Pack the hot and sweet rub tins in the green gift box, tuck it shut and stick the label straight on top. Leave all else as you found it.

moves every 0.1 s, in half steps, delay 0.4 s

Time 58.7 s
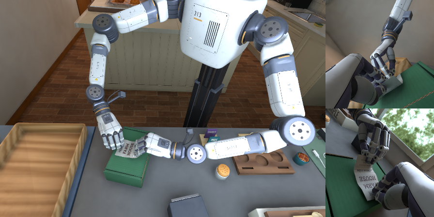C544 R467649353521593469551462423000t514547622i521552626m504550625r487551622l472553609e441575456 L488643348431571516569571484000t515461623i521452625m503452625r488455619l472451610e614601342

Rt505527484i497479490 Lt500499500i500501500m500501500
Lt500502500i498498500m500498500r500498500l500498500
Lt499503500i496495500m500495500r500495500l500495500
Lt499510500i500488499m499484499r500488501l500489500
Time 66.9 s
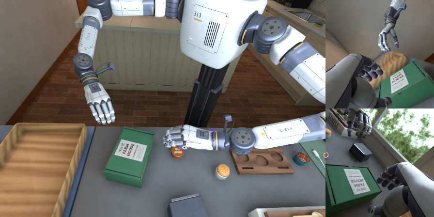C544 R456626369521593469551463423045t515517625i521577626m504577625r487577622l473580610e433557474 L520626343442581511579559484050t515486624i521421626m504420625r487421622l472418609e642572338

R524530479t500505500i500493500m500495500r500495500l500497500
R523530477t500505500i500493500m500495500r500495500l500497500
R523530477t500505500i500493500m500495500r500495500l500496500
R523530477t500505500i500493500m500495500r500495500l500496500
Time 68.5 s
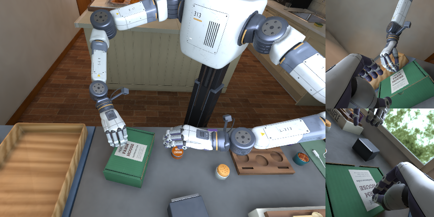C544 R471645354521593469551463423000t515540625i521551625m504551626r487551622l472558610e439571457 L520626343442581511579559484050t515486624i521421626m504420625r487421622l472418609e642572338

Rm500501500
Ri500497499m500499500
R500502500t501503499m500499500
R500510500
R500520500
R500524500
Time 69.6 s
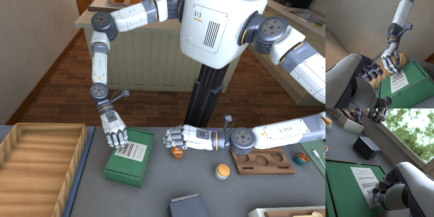C544 R471648354521593469551462423000t515542624i521551626m504550625r487551622l472553610e440574457 L520626343442581511579559484050t515486624i521421626m504420625r487421622l472418609e642572338

R505512517t505528482i498480490m501491495
R506510524t505527483m500491495
R505510527
R504510526t506527484i500479490
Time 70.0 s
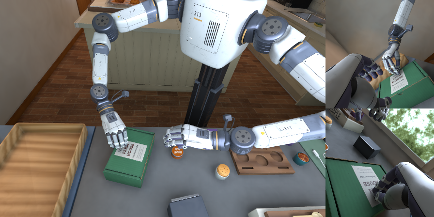C544 R471649355521593468551462423000t514547622i522551626m505550625r487551622l472553610e440575458 L520625344442581511579559484050t515486624i521421626m504420625r487421622l472418609e642572338

R500510518
hold
R500510506t507527484i499478489
Rt505520489i500483492m500492496
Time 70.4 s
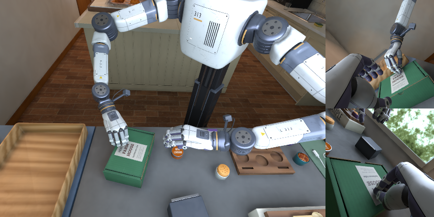C544 R472649358521593468551462423000t513549621i519552626m504551625r487551622l472553610e439574461 L520625344442581511579559484050t515486624i521421626m504420625r487421622l472418609e642572338

Rt503512494i500488495m500494498
Rt502504498i501493498m500497500
Rt502495501i502497500m500499501
R500498503t500493501i500501501m500502501r500502500l500502500
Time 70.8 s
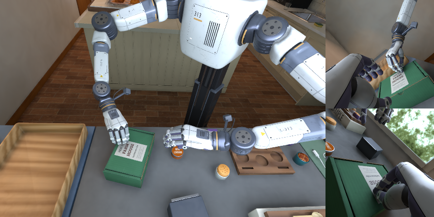C544 R472649360521592468551462423000t513549621i520552626m504552625r487551622l472553610e439574462 L520625343442581511579559484050t515486624i521421626m504420625r487421622l472418609e642572338

R500476503t500482503i501513503m499512502r500509500l499510501
R490448506t500471502i502522502m499523501r500520501l499520501
R471422515t500472501i500526499m501524500r500522500l501520500 L500500500
R450416528m501516499r501515499l501514499
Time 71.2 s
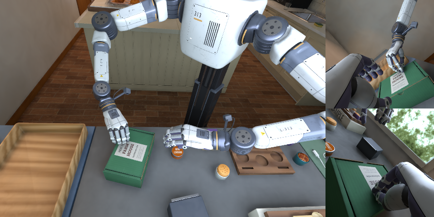C544 R472649360521593468551462423000t514545621i523553626m503552626r487552622l472553610e438574462 L520625344442581511579559484050t515486624i521421626m504420625r487421622l472418609e642572338

R435418538t501493500i498508498r501510499l501510499
R434432540r500506500l500507499
R444448530m500500499
R465466518
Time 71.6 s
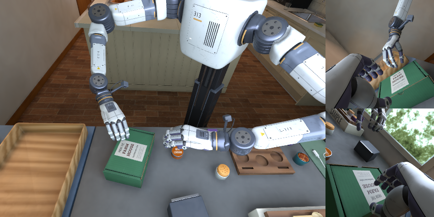C544 R467637363520593469551463423048t513515623i523578627m503578626r487574622l472575610e435564466 L520625343442581512579559484050t515486624i521421626m504420625r487421622l472418609e642572338

R483484507t500501501
Rt501501501i499499499m501500500
hold
hold
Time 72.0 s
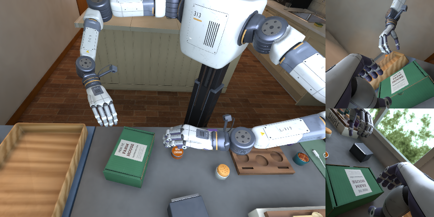C544 R456626369521593469551462423052t514513624i522580626m503580625r487580622l472582609e433557474 L520625343442581511579559484050t515486624i521421626m504420625r487421622l472418609e642572338

hold
hold
hold
hold
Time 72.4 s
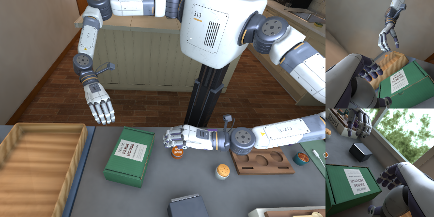C544 R456626369521593469551463423050t515514625i521579625m504580625r487580622l472582609e433556475 L520626343442581511579559484050t515486624i521421626m504420625r487421622l472418609e642572338

hold
hold
hold
hold
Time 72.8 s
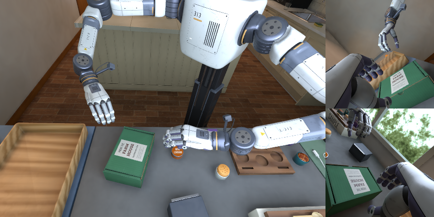C544 R456626369521593469551463423050t515514625i521579625m504580625r487580622l472582609e433556475 L520625343442581511579559484050t515486624i521421626m504420625r487421622l472418609e642572338

hold
hold
hold
hold
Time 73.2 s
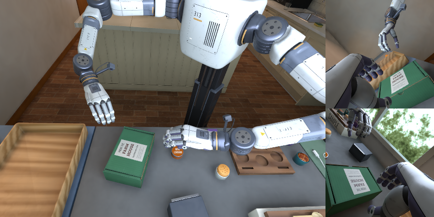C544 R456626369521593469551463423050t515514625i521579625m504580625r487580622l472582609e433556475 L520625343442581511579559484050t515486624i521421626m504420625r487421622l472418609e642572338

done
